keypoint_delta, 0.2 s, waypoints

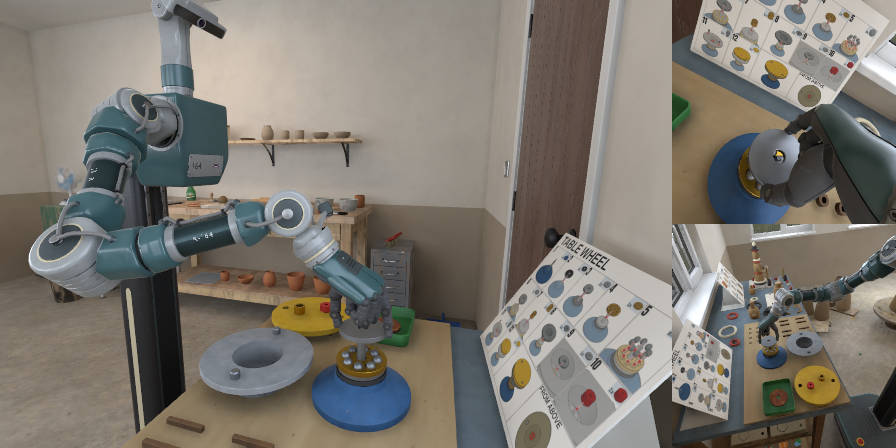R 44 259 521, 5 98 18, 95 1 -32, 47, tips 17 6 125, 15 93 127, 7 45 62, -10 43 56, -22 41 51. Base. Camera 400, 0 17 99, 100 -1 0

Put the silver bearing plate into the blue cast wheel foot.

R500505500515500495485499505t501519499i501481501m500499501r500500500l500500500 B500500500
